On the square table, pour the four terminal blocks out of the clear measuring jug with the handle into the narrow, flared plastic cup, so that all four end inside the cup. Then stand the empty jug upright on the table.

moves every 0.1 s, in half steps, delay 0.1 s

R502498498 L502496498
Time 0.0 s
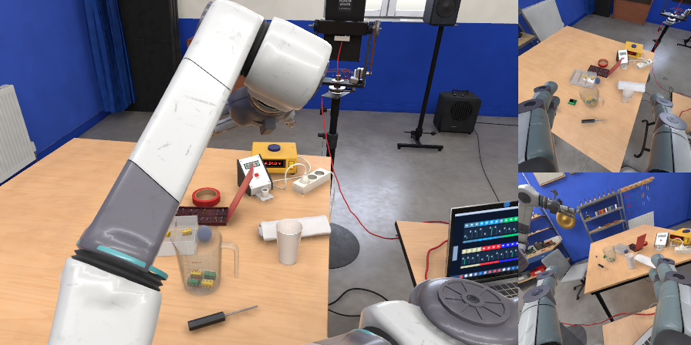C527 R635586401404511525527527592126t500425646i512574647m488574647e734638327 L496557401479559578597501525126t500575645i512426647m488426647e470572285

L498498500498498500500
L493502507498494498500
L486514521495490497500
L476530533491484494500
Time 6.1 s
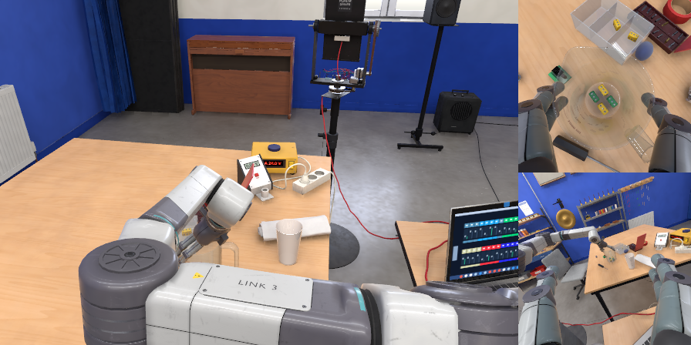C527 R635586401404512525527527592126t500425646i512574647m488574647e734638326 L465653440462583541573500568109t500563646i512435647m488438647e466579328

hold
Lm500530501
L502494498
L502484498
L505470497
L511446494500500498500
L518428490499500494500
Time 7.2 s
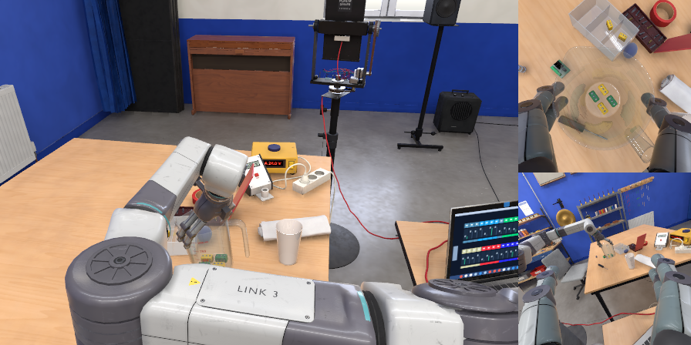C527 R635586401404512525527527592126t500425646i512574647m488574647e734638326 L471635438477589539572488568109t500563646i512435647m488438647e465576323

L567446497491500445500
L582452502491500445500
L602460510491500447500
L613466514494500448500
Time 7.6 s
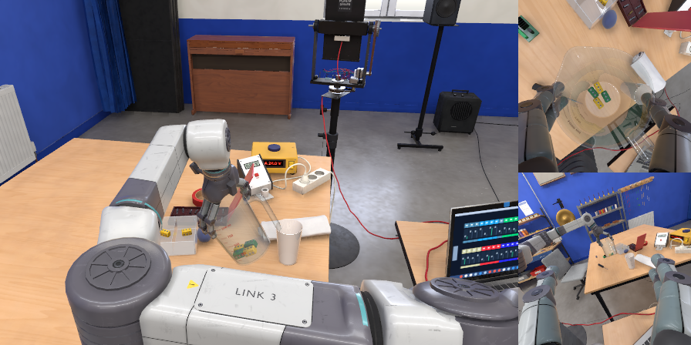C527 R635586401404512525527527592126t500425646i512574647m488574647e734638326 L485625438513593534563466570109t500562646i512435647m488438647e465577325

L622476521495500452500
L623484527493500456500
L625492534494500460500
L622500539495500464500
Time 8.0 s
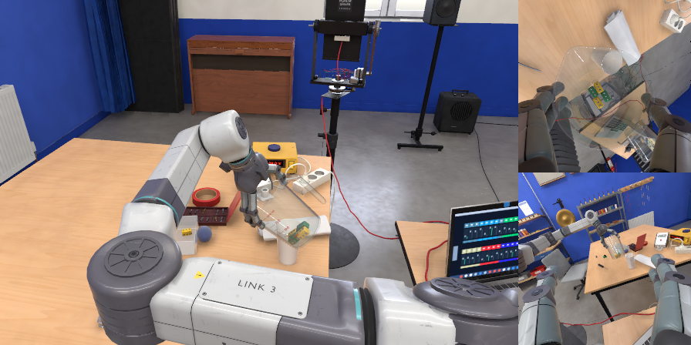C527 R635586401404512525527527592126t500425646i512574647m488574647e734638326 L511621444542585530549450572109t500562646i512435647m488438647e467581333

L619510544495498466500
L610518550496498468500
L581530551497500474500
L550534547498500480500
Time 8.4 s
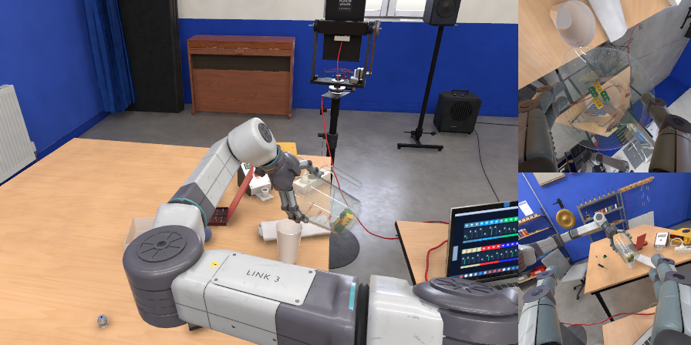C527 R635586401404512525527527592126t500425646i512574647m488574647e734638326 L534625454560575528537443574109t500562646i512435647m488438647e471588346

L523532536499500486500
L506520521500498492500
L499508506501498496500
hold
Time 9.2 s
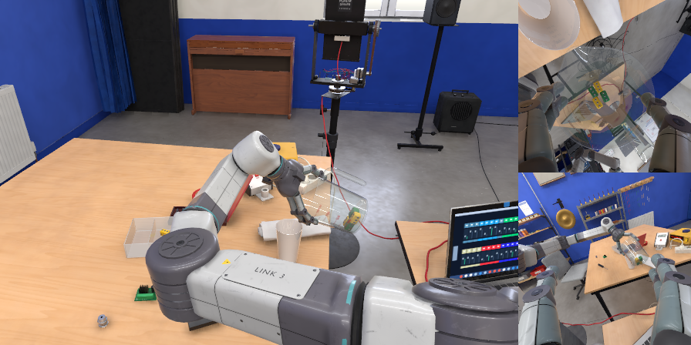C527 R635586401404512525527527592126t500425646i512574647m488574647e734638326 L538631461567569528531440574109t500562646i512435647m488438647e476595353

L486504501498502482500
L482506502497502474500
L480512500496502470500
L478512500495500466500
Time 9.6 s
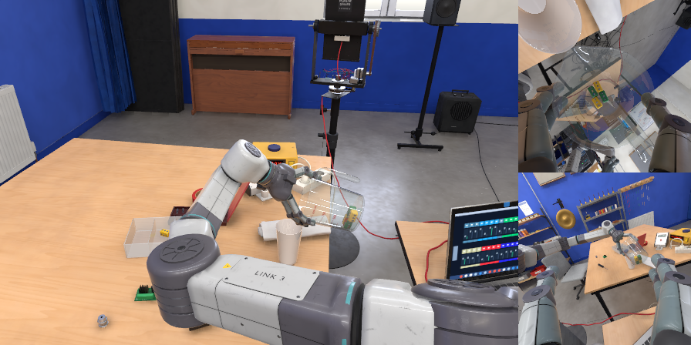C527 R635586401404512525527527592126t500425646i512574647m488574647e734638326 L535633462576560526523438575109t500562646i512435647m488438647e476597353

L480508502496500468500
L480506502496500470500
L484504499499502474500
L485504499497500476500
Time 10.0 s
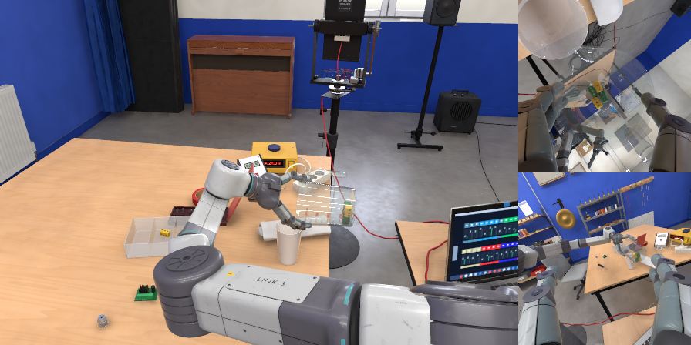C527 R635586401404512525527527592126t500425646i512574647m488574647e734638326 L531635462587543524510436576109t500562646i512435647m488438647e477602353

L489502498498500480500
L491500498497500484500
L492498500500500490500
L496498499498500492500
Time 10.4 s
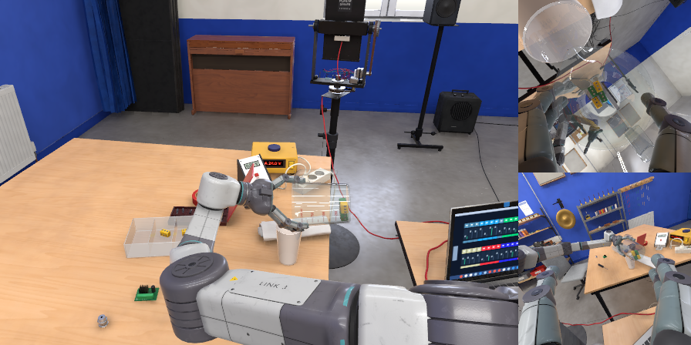C527 R635586401404512525527527592126t500425646i512574647m488574647e734638326 L528636463592532524502436577109t500562646i512435647m488438647e479606354

L498498498498500492500
L500496498
L497498496499500494500
hold
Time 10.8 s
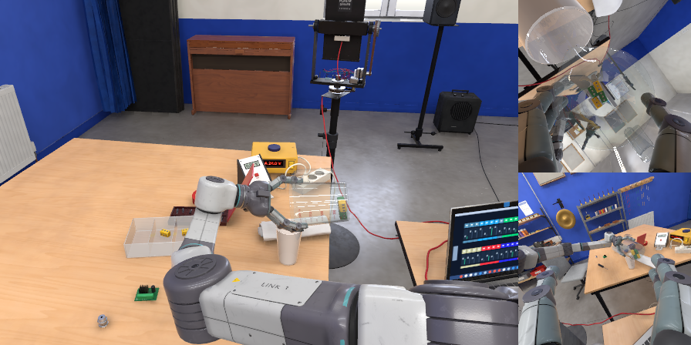C527 R635586401404512525527527592126t500425646i512574647m488574647e734638326 L527636463593528524500437578109t500562646i512435647m488438647e480608355

L499496496501500496500
L502494498
L502496498499500496500
L500496498
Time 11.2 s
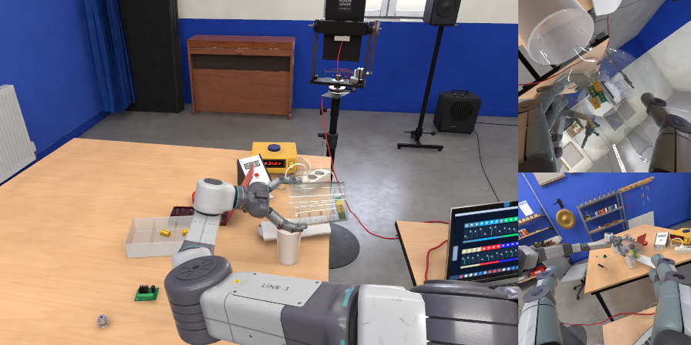C527 R635586401404512525527527592126t500425646i512574647m488574647e734638326 L527636463594526524498437577109t500562646i512435647m488438647e480608355

L500496498499500496500
L500496498
L499496496499500496500
hold
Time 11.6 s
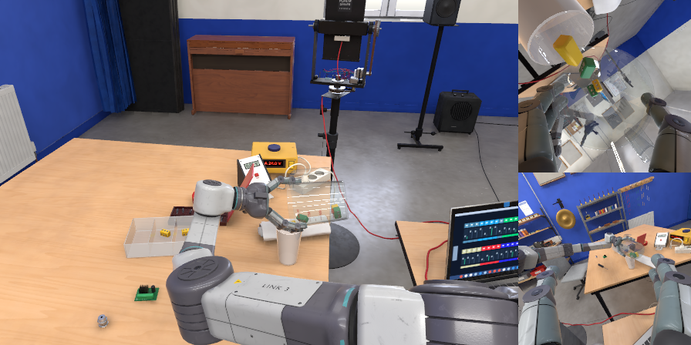C527 R635586401404512525527527592126t500425646i512574647m488574647e734638326 L527637463594524523497437578109t500562646i512435647m488438647e481609355

L500496498499500496500
hold
L500496498501500496500
hold
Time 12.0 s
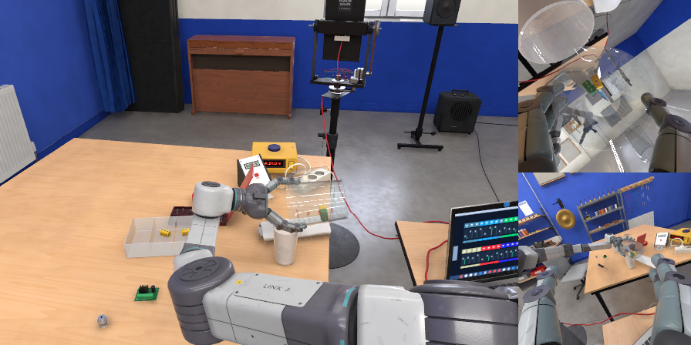C527 R635586401404512525527527592126t500425646i512574647m488574647e734638326 L526637463595523523496438578109t500562646i512435647m488438647e481610356

L499496496499500496500
hold
L500496498500500498500
L500496498500500498500
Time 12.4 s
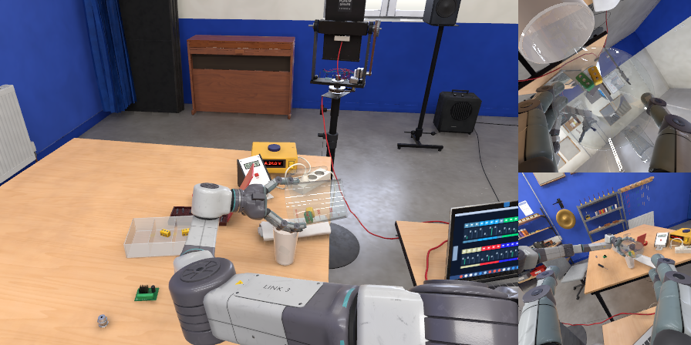C527 R635586401404512525527527592126t500425646i512574647m488574647e734638326 L526637463595521523494438578109t500562646i512435647m488438647e482610356

L500496498499500496500
L499496496501500496500
L499496496501500496500
L499496496499500496500
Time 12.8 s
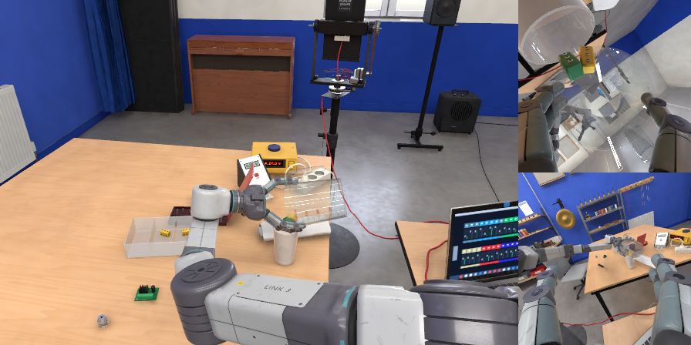C527 R635586401404512525527527592126t500425646i512574647m488574647e734638326 L525637463595519523493438578109t500562646i512435647m488438647e482611356

L500496498499500494500
L498496498498500492500
L496498499500500492500
L495498497500500490500
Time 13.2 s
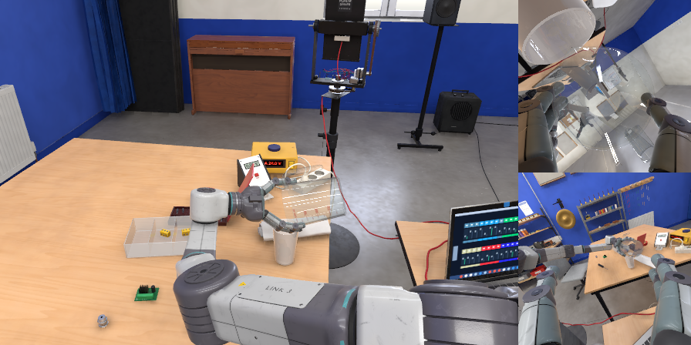C527 R635586401404512525527527592126t500425646i512574647m488574647e734638326 L524637463596515523490439579109t500562646i512435647m488438647e483612357

L493498497498500488500
L493498497498500488500e511510514
L494498499500500488500
L496496499500500490500
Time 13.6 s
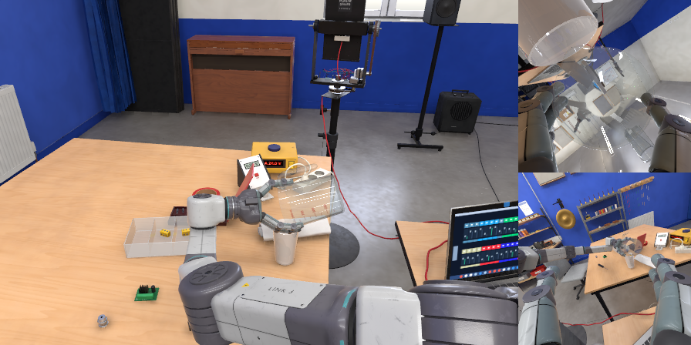C527 R635586401404512525527527592126t500425646i512574647m488574647e734638326 L523637463597508523486441579109t500562646i512435647m488438647e485614358

hold
L501496496
hold
hold
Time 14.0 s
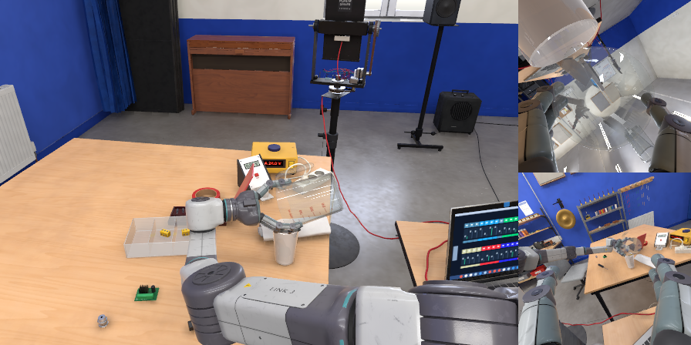C527 R635586401404512525527527592126t500425646i512574647m488574647e734638326 L522637463597504523484441579109t500562646i512435647m488438647e485615359

hold
L507492496499500506500
L513486493500500512500
L517480493502500522500
L523478491503500528500
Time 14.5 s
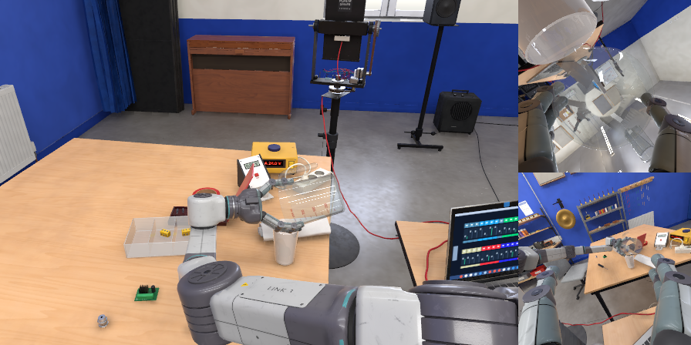C527 R635586401404512525527527592126t500425646i512574647m488574647e734638326 L524636463597510523487440579109t500562646i512435647m488438647e484613358

L529474494505500538500
L535476493507500544500
L539474492508500549500
L543478490508500551500
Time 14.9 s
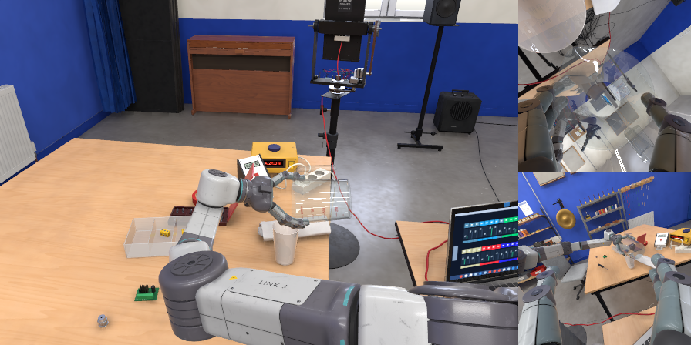C527 R635586401404512525527527592126t500425646i512574647m488574647e734638326 L530633462591535524505437577109t500562646i512435647m488438647e479605354

L540478486508500551500t500467500i500529502m500531501
L533476479508500549500
L509466464507500544500
L482456449506500540500
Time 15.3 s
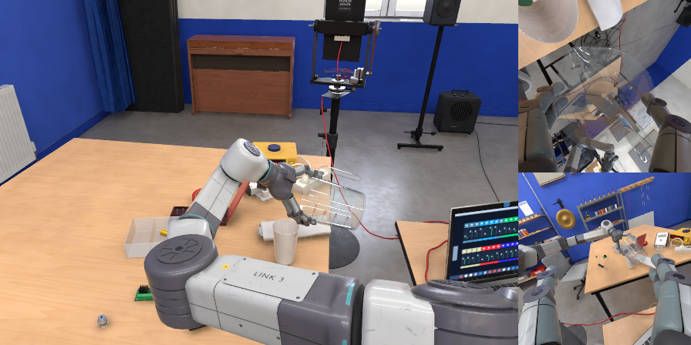C527 R635586401404512525527527592126t500425646i512574647m488574647e734638326 L536630460573563526527438574109t500563646i512436647m488438647e475596352

R501496496 L445454439505500536500
L419460441505502534500
L395472445505502534500
L389484453505502534500
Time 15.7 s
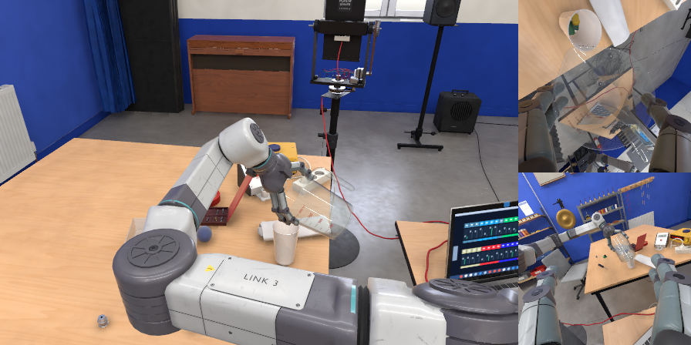C527 R635586401404512525527527592126t500425646i512574647m488574647e734638326 L524623448555579529542445572109t500563646i512436647m488438647e469587342

L382494460505500536500
L381502464506500540500
L384510472507500544500
L389518477507500547500
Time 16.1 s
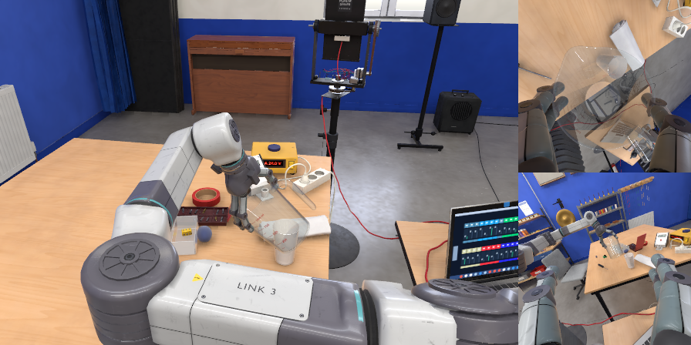C527 R635586401404512525527527592126t500425646i512574647m488574647e734638326 L498623441532589532556455570109t500563646i512436647m488438647e466579330

L403526484506500550500
L410530489507500554500
L429536494508500551500
L442542497508500551500e500502498
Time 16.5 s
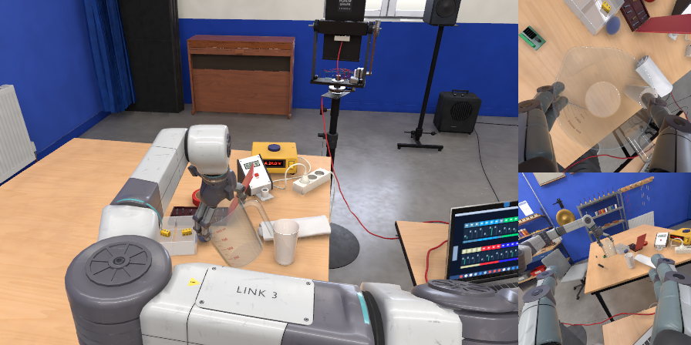C527 R635586401404512525527527592126t500425646i512574647m488574647e734638326 L478630438499593536569475568109t500563646i512436647m488438647e465576324

L458546502507500547500e499514506
L471546506508500541500e501516514
L479548506506500531500e502512518
L484550503505500524500
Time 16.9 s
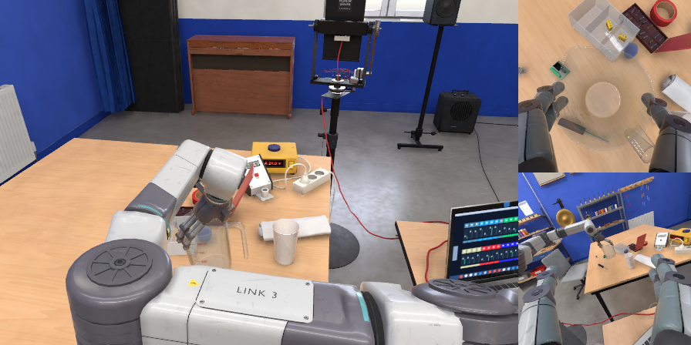C527 R635586401404512525527527592126t500425646i512574647m488574647e734638327 L468640439470587540574494567109t500563646i512436647m488438647e465576324

L489546504503500514500
L492540502502498508500
L496528501
L498522498
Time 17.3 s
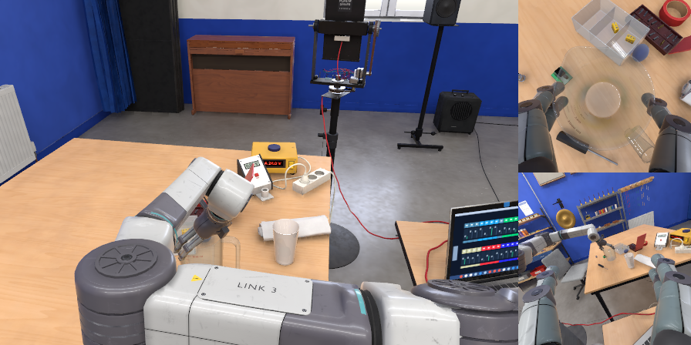C527 R635586401404512525527527592126t500425646i512574647m488574647e734638326 L465650440463583541574500568109t500563646i512436647m488438647e465578326

L500514498
L500510498
L502504498
hold
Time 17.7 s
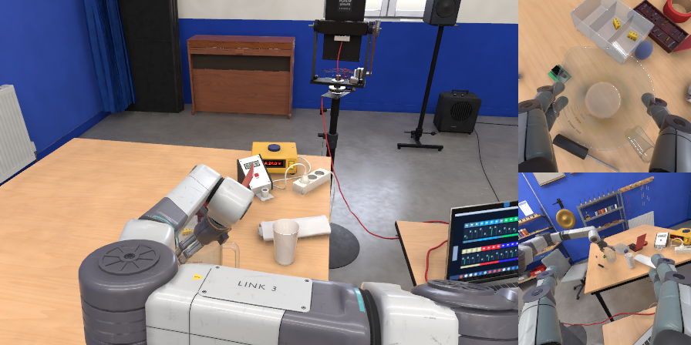C527 R635586401404512525527527592126t500425646i512574647m488574647e734638326 L465653440462583541573500568109t500563646i512436647m488438647e466579328

hold
Lt500483502i500514502m500515502
Lt500499500i500500501m500500501
Lt500501500i500499500m500499500
Lt500501500i500499500m500499500
Lt500502500i500499500m500499500
Lt500502500i500498500m500498500
Lt500506501i500493500m500492500
Lt500507501m500491500
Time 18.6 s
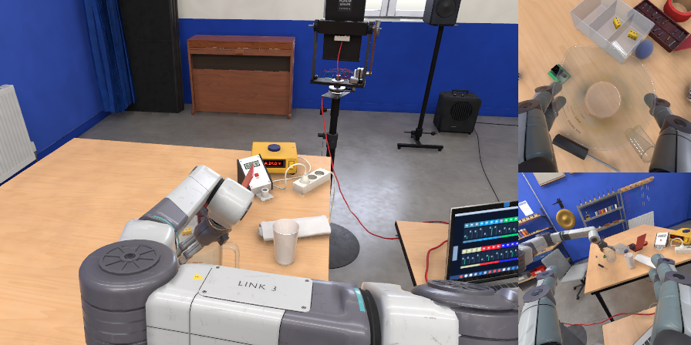C527 R635586401404512525527527592126t500425646i512574647m488574647e734638326 L465654440463583541573500568117t500567645i512432646m488434647e466579328

Lt500507500
hold
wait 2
L504492497
L505484495
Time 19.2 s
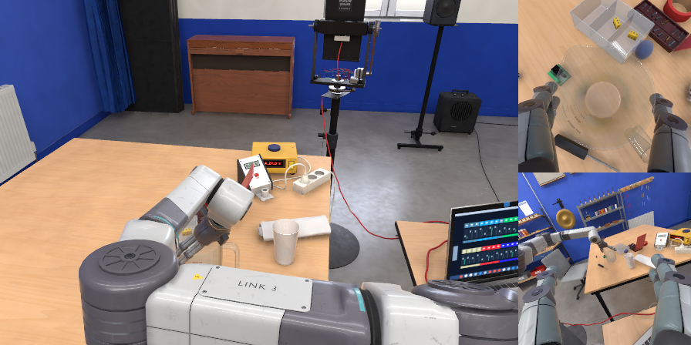C527 R635586401404512525527527592126t500425646i512574647m488574647e734638326 L465654440463583541573500568126t500575645i512426646m488426647e466579328

L510470488
L515454483
L520436478
L523422473
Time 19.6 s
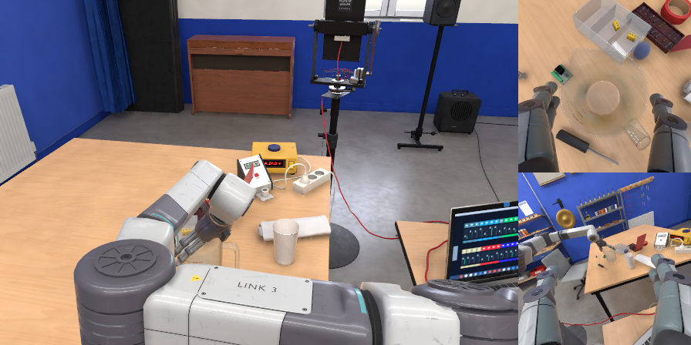C527 R635586401404512525527527592126t500425646i512574647m488574647e734638326 L467649438463583541573500568126t500575645i512426646m488426647e465577325

L523410473
L523406473
L520414476
L517424480
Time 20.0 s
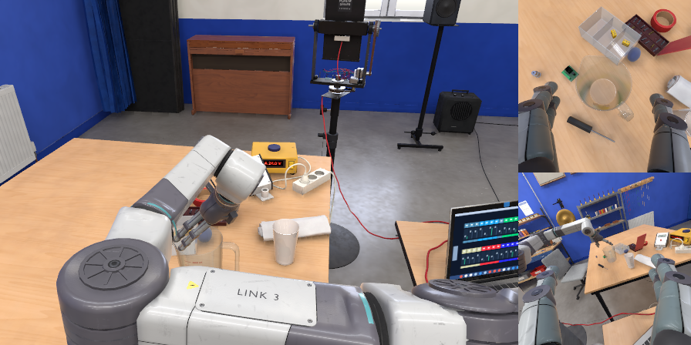C527 R635586401404512525527527592126t500425646i512574647m488574647e734638326 L471632433463583541573499568126t500575645i512426646m488426647e465573320

L513442485
L508456490
L505474493
hold
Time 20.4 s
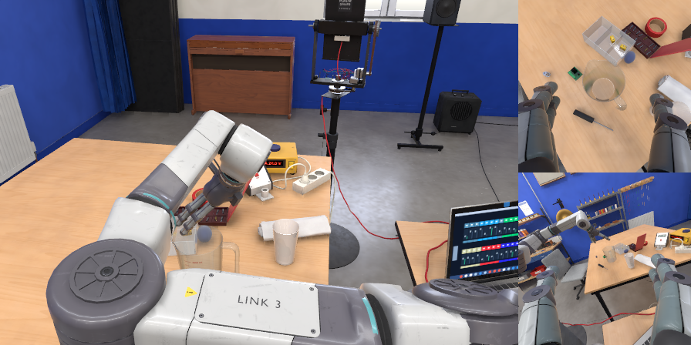C527 R635586401404512525527527592126t500425646i512574647m488574647e734638326 L474620430462583541573500568126t500575645i512426646m488426647e465572317

hold
hold
hold
hold
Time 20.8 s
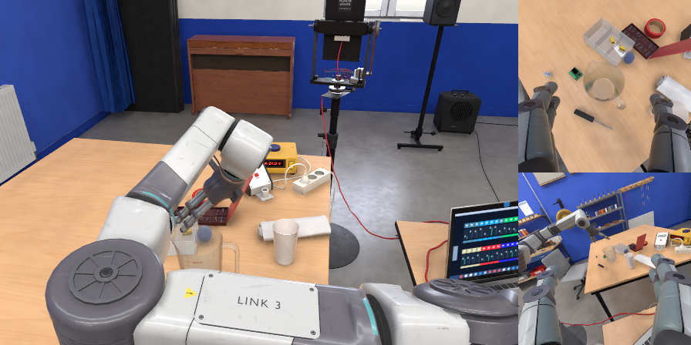C527 R635586401404512525527527592126t500425646i512574647m488574647e734638326 L474619430463583541573500568126t500575645i512426646m488426647e465572317

hold
hold
hold
hold
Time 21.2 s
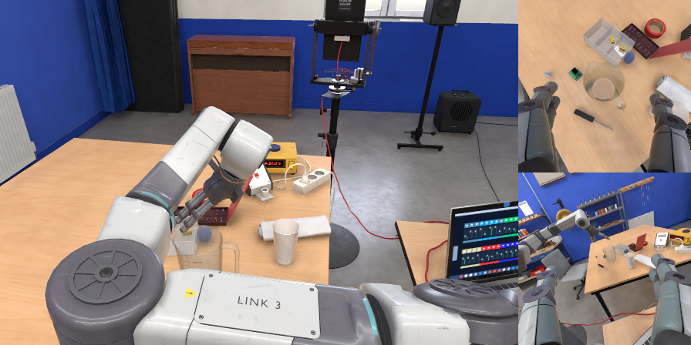C527 R635586401404512525527527592126t500425646i512574647m488574647e734638326 L474619430463583541573500568126t500575645i512426646m488426647e465572317

hold
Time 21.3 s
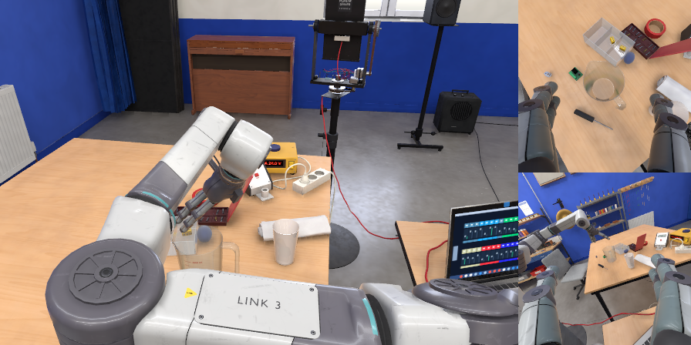C527 R635586401404512525527527592126t500425646i512574647m488574647e734638326 L474619430463583541573500568126t500575645i512426646m488426647e465572317

hold
hold
hold
hold
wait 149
done
